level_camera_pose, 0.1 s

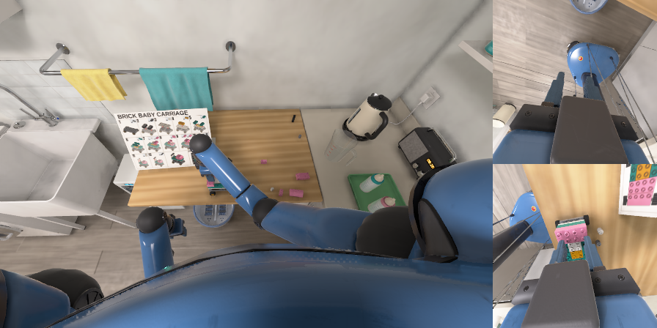R -157 708 367, 0 100 0, -4 0 100, 36. L -270 742 123, 0 100 0, 98 0 17, 40. Base. Head -10 59. Camera 833, 0 86 51, 100 0 0
R461677342500600500496500600036 L432686281500600500598500517040 B500500500 E500500

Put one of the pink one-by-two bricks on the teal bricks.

R470677347499600500496500600034 L433686281 E499500
